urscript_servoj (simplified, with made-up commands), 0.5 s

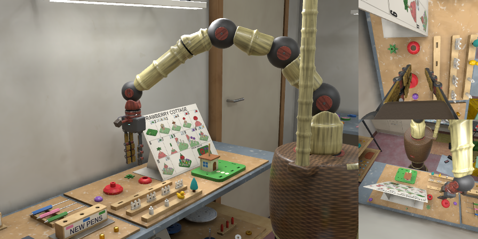R joints -41 39 22 66 -1 53 119, 575 465 135, 0 -1 -100, -98 -21 0, 40. Torso joints 260. Base. Camera -771 1320 645, 76 -61 -21, -63 -78 -1
servoj([-0.7098, 0.6860, 0.3885, 1.1475, -0.0123, 0.9235, 2.0777])
rq_move(178)
set_torso([0.260])
set_base([0.000, 0.000, 0.0000])

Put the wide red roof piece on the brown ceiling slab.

servoj([-0.7756, 0.9702, 0.2727, 0.8570, -0.0067, 1.0347, 2.1391])
set_base([0.000, 0.000, 0.0001])
